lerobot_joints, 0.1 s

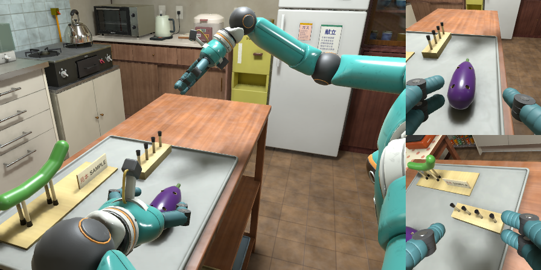R joints 103 40 -38 82 80 -72 108, 647 51 203, 31 67 -67, 70 -64 -32, 61, tips 0 -40 146, 12 38 147, -12 38 147. L joints 1 62 44 113 -55 72 -150, 409 363 119, 44 -80 -41, -89 -46 -4, 64, tips 0 42 146, 12 -40 147, -12 -40 147. Torso joints 348. Base. Camera 72 643 450, 59 -69 -43, -76 -65 1
{"right_j1.pos": 102.8, "right_j2.pos": 40.1, "right_j3.pos": -37.7, "right_j4.pos": 82.5, "right_j5.pos": 80.3, "right_j6.pos": -71.5, "right_j7.pos": 108.1, "right_grip.pos": 49, "right_thumb_x.pos": 0.0, "right_thumb_y.pos": -40.1, "right_thumb_z.pos": 145.6, "right_index_x.pos": 11.5, "right_index_y.pos": 38.4, "right_index_z.pos": 146.7, "right_middle_x.pos": -11.5, "right_middle_y.pos": 38.4, "right_middle_z.pos": 146.7, "left_j1.pos": 1.2, "left_j2.pos": 62.1, "left_j3.pos": 43.9, "left_j4.pos": 113.0, "left_j5.pos": -54.5, "left_j6.pos": 71.9, "left_j7.pos": -150.0, "left_grip.pos": 51, "left_thumb_x.pos": 0.0, "left_thumb_y.pos": 41.5, "left_thumb_z.pos": 145.8, "left_index_x.pos": 11.5, "left_index_y.pos": -39.8, "left_index_z.pos": 146.7, "left_middle_x.pos": -11.5, "left_middle_y.pos": -39.8, "left_middle_z.pos": 146.7, "t1.pos": 348.1, "forward.pos": 0.0, "left.pos": 0.0, "turn_left.pos": 0.0}

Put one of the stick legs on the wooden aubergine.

{"right_j1.pos": 108.6, "right_j2.pos": 34.0, "right_j3.pos": -41.3, "right_j4.pos": 69.2, "right_j5.pos": 78.5, "right_j6.pos": -73.1, "right_j7.pos": 107.5, "right_grip.pos": 50, "right_thumb_x.pos": 0.0, "right_thumb_y.pos": -40.4, "right_thumb_z.pos": 145.5, "right_index_x.pos": 11.5, "right_index_y.pos": 40.0, "right_index_z.pos": 147.0, "right_middle_x.pos": -11.5, "right_middle_y.pos": 40.0, "right_middle_z.pos": 147.0, "left_j1.pos": 6.0, "left_j2.pos": 65.5, "left_j3.pos": 37.0, "left_j4.pos": 108.6, "left_j5.pos": -55.0, "left_j6.pos": 71.9, "left_j7.pos": -150.8, "left_grip.pos": 56, "left_thumb_x.pos": 0.0, "left_thumb_y.pos": 44.4, "left_thumb_z.pos": 146.0, "left_index_x.pos": 11.5, "left_index_y.pos": -43.0, "left_index_z.pos": 146.8, "left_middle_x.pos": -11.5, "left_middle_y.pos": -43.0, "left_middle_z.pos": 146.8, "t1.pos": 348.6, "forward.pos": 0.0, "left.pos": -0.1, "turn_left.pos": 0.0}
